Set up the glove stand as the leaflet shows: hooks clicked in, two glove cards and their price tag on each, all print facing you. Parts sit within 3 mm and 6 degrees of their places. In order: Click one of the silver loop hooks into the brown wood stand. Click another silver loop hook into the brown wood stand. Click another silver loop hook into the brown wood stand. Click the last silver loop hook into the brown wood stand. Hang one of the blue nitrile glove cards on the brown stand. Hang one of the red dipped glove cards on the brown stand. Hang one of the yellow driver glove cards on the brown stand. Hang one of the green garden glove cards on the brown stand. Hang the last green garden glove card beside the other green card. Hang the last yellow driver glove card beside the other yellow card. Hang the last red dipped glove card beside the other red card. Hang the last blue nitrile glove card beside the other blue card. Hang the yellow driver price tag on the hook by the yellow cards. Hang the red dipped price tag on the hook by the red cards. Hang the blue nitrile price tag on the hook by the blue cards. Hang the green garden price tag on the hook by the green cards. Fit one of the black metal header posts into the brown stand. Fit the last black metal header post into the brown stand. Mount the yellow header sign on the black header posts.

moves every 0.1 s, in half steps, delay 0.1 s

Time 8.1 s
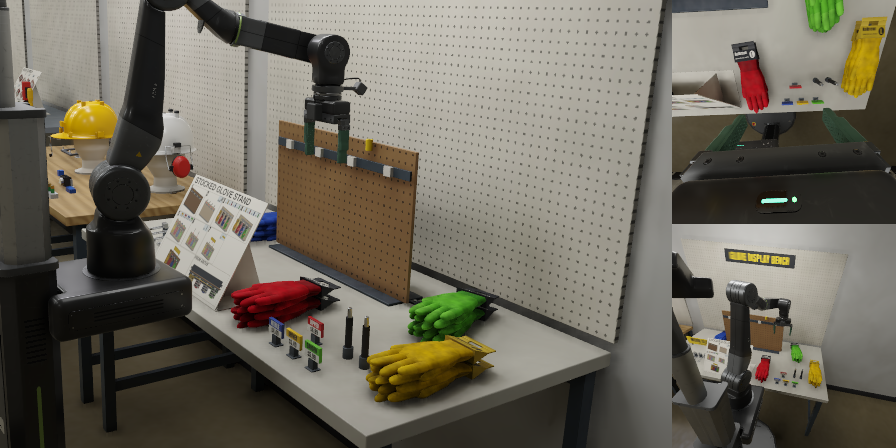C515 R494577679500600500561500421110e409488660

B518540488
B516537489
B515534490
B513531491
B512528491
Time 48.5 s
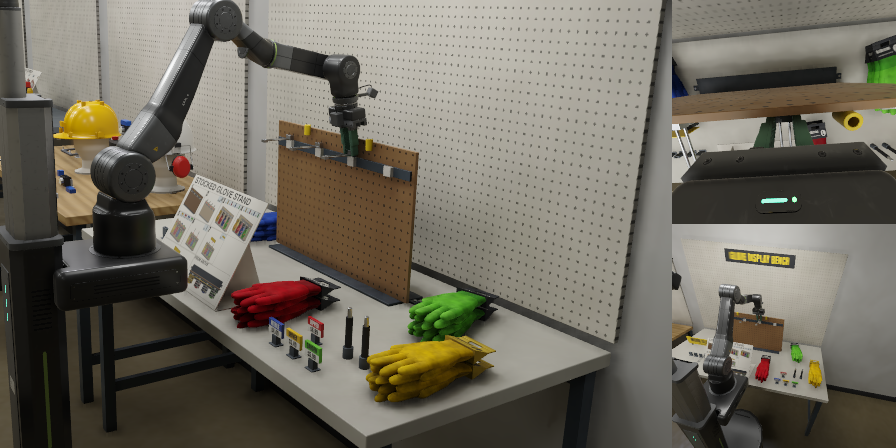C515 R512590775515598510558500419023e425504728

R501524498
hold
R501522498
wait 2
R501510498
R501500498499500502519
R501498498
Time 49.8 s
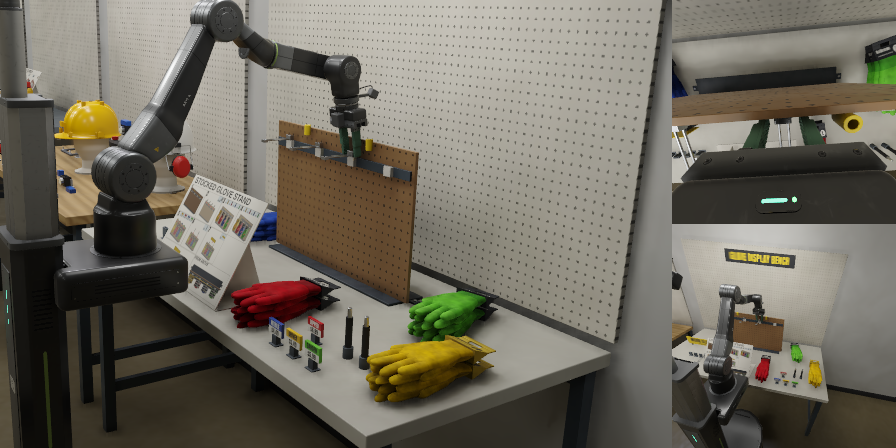C515 R512591775514599510558500419042e425504728

R490480493
R479464488
R449462489
R420470493
R398486500
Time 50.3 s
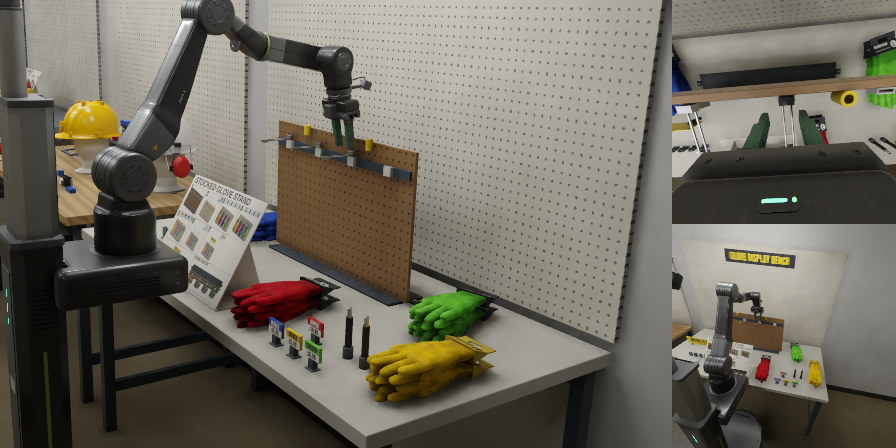C515 R505584773514598510558500419042e420500725

R392502505
R389512508
R389516508503500499500
R389516508
R389516508
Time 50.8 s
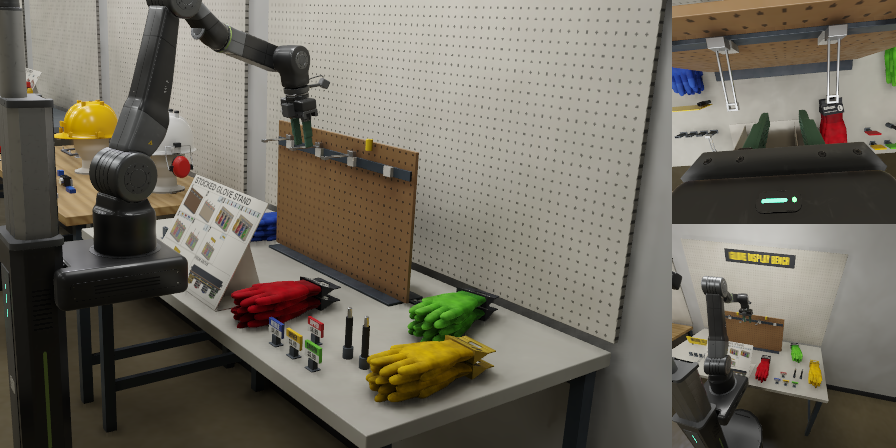C515 R476586776515598511558500419042e402491718

R389518508
R389518508
R392518508500500500500
R392518508
R391518510502500501500
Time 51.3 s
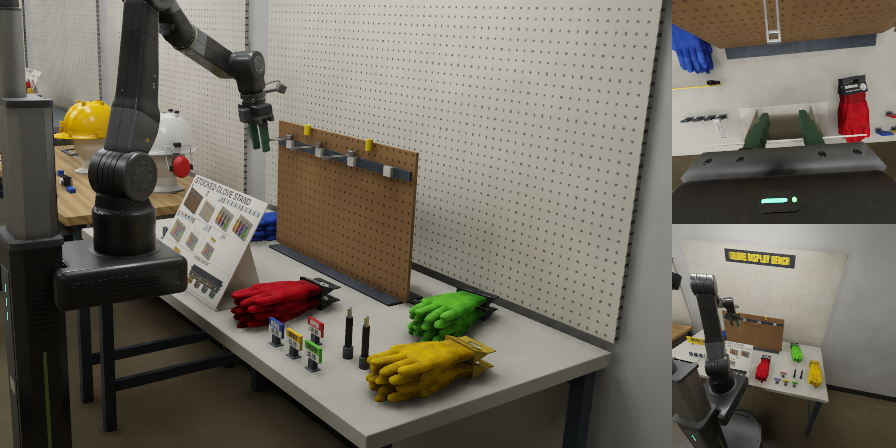C515 R447591779516598510558499419042e389487711

R391518510
R389518508502500501500
R391518510
R391518510500500500500
R392520512
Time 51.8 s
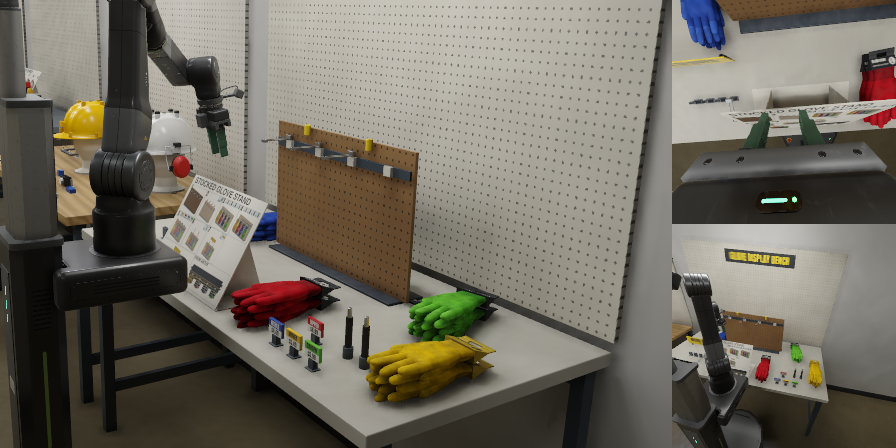C515 R418596782517598511558500419042e380486706

R393524518502500501500
R395528525
R401534534502500501500
R410538545
R424548560
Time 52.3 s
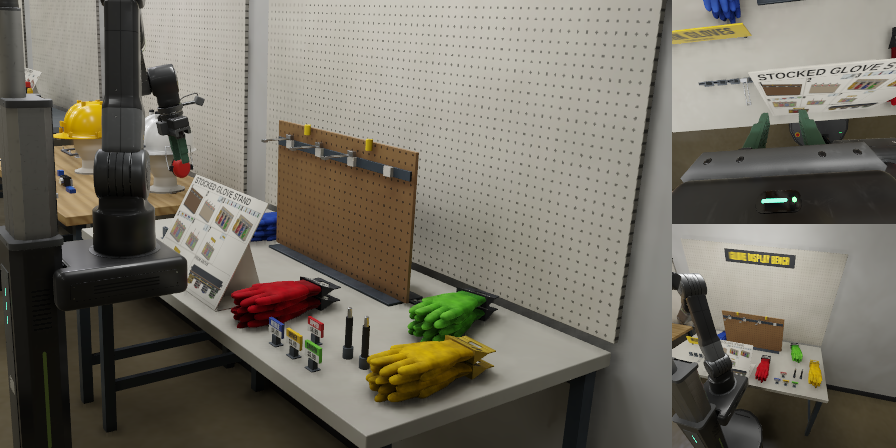C515 R390603790518598512558500418042e375487711

R441554571500498500500
R465560583503498499500
R486566587503500499500
R501574583
R509582575
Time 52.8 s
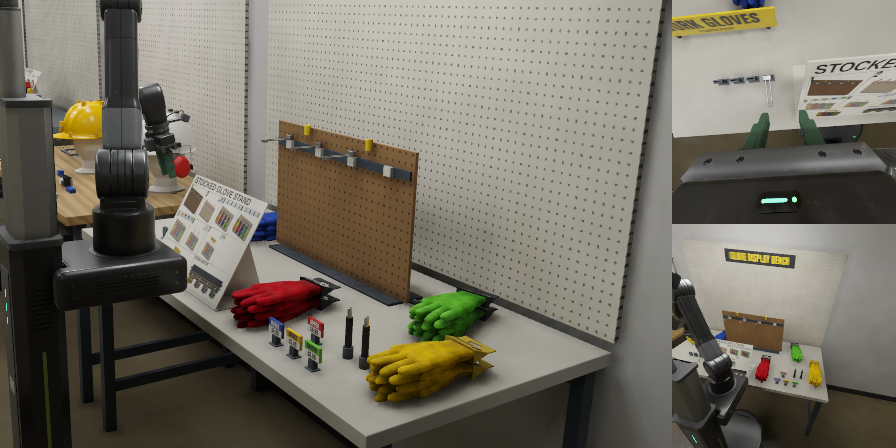C515 R379619810519597512558499419042e367495735

R514590561
R516596550
R519602540
R519602533
R517594521
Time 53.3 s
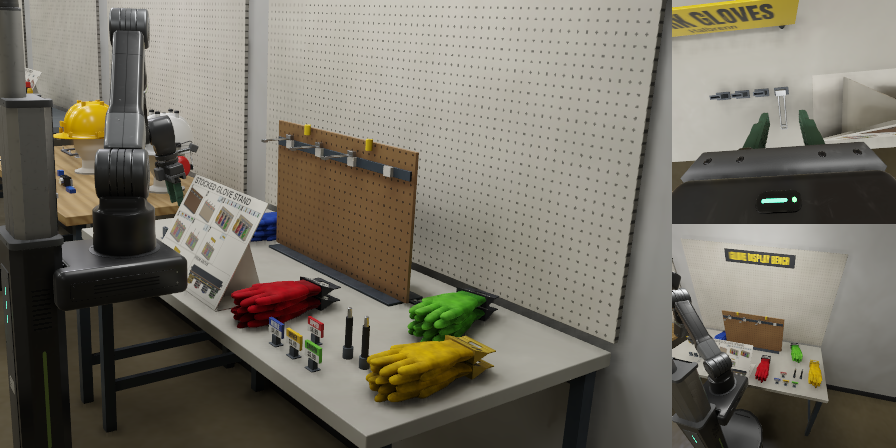C515 R383645824518598512558499419042e365512760

R515580513
R511560508
R508540506
R504518501
R503504499
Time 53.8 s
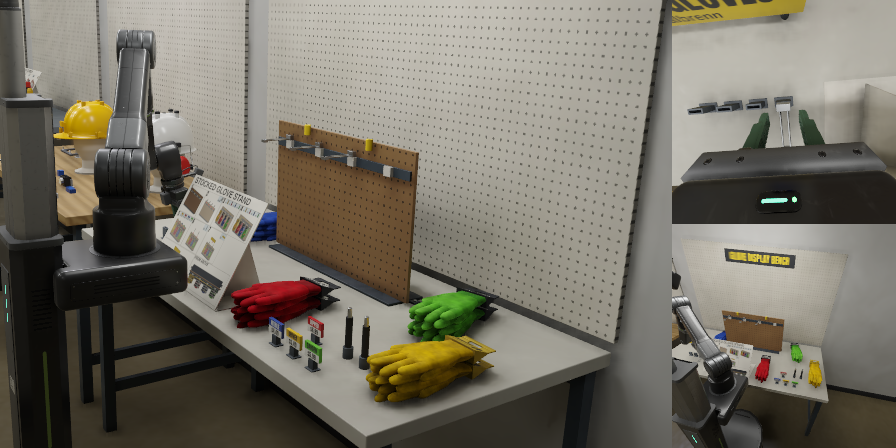C515 R386662828518598513558500419042e366525773

hold
hold
R503510499
R505522503
R507530505
R507532505
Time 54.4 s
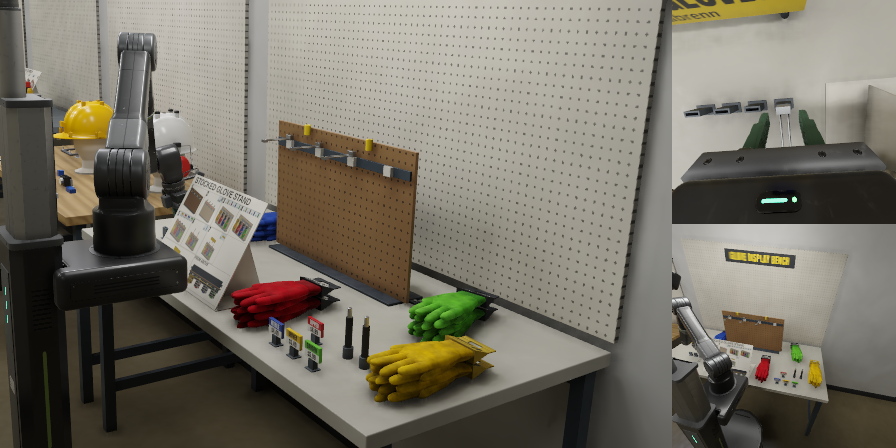C515 R386664828518597513558500419042e366528775

R504528501
R501520498
R499510497
R499502497501500498500
hold
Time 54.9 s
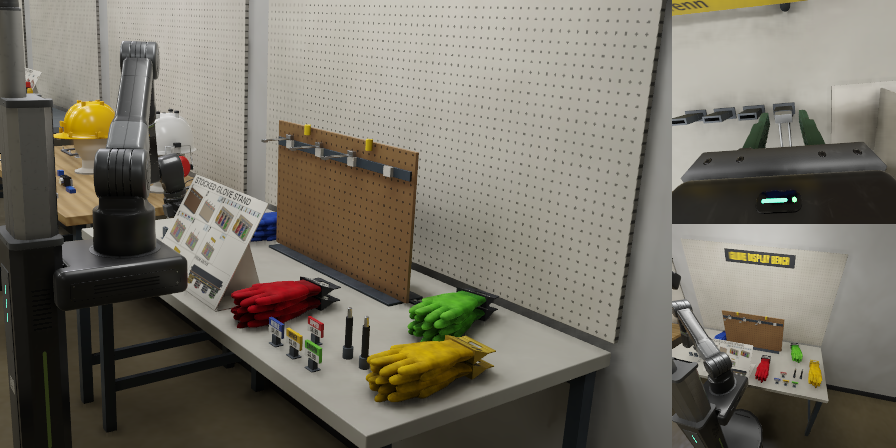C515 R387671829518597513558500419042e367533779

R500498500500500500460
R500498500500500500460
R501498498500500500460
hold
R499498497502500501462
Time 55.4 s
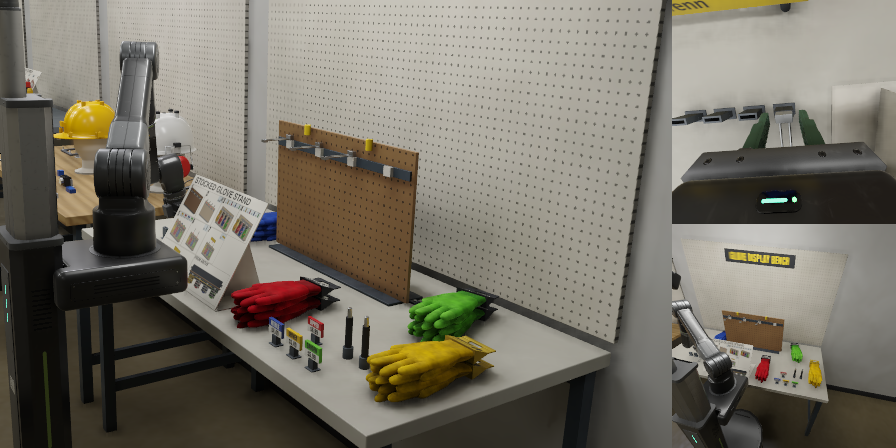C515 R387671829519597513558499419038e367533779

hold
hold
hold
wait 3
R501478498
R501452498501500498500
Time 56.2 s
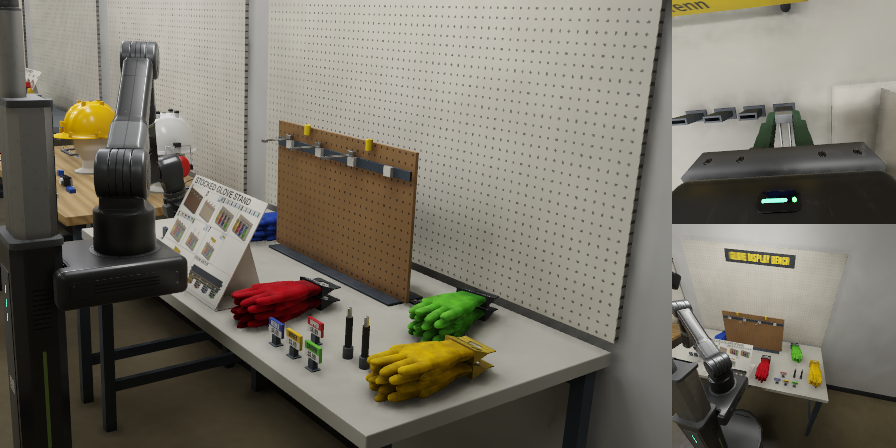C515 R387671829519597514558500419023e367532779

R501422498
R504402498502500497500
R505390496
R509386494500502497500
R513386492
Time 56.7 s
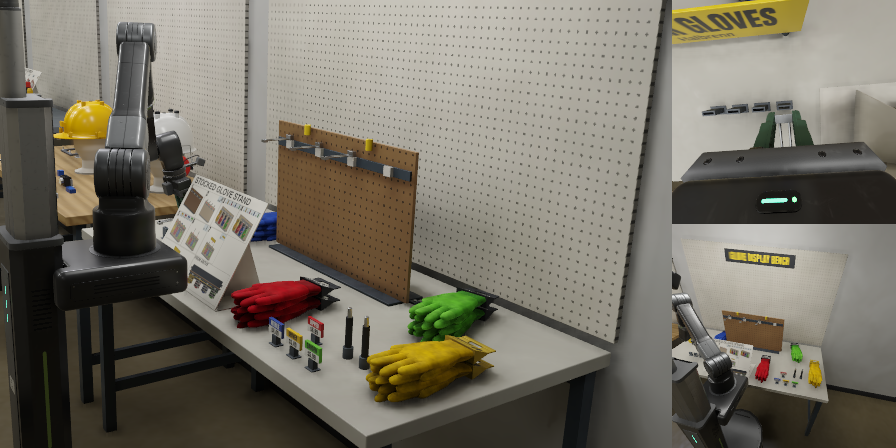C515 R388650829520597515558500419023e368518768

R518388488
R525390486
R531392480499500502500
R537396475
R546400469499500502500
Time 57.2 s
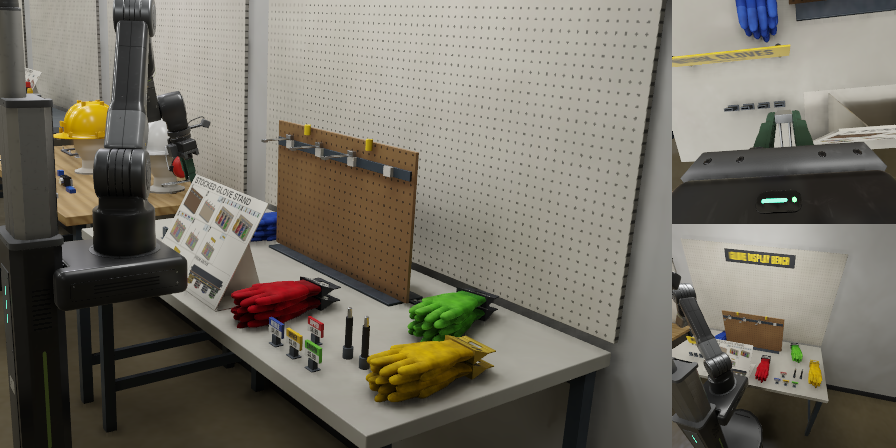C515 R393621825520597514558500418023e372502749

R556410461496500502500
R567420456
R575432452
R581440447
R585446445499500502500
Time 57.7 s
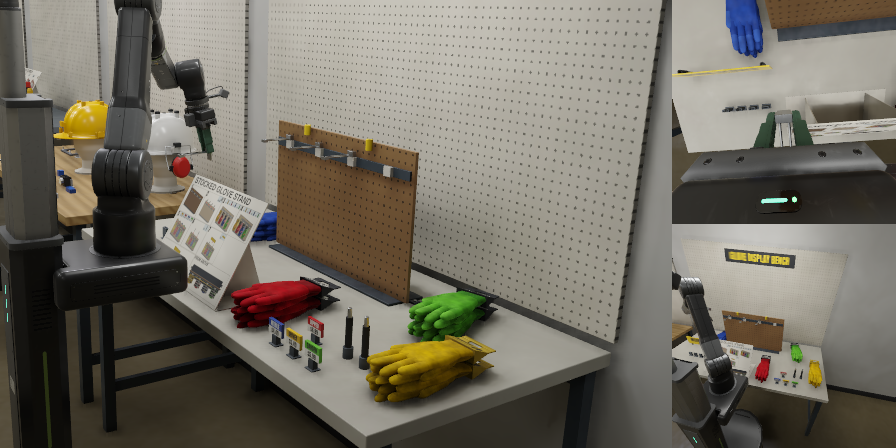C515 R409598815519597513558500419023e379493731

R587446446
R587446448
R587448446
R588450444
R589454445497500501500
